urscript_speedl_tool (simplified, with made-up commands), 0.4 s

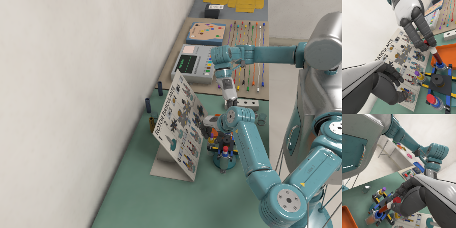R 192 780 843, 6 100 -6, 5 -7 -100, 11, tips 16 33 124, 24 59 125, 6 60 125. L 109 808 729, -4 100 3, 69 5 -73, 23, tips 15 -28 124, 24 -66 125, 7 -66 125. Base. Camera 1020, -4 68 73, 100 6 0

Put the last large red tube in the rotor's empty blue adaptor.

right: speedl(in_tool([-0.002, -0.007, 0.006, -0.03, -0.11, -0.01]), a=5)
right: rq_move(255)
right: set_thumb([0.000, 0.000, 0.000])
right: set_index([0.000, 0.000, 0.000])
right: set_middle([0.000, 0.000, 0.000])
left: speedl(in_tool([0.000, 0.000, 0.000, 0.00, 0.00, 0.00]), a=5)
left: rq_move(194)
left: set_thumb([0.000, 0.000, 0.000])
left: set_index([0.000, 0.000, 0.000])
left: set_middle([0.000, 0.000, 0.000])
set_base([0.000, 0.000, 0.000])
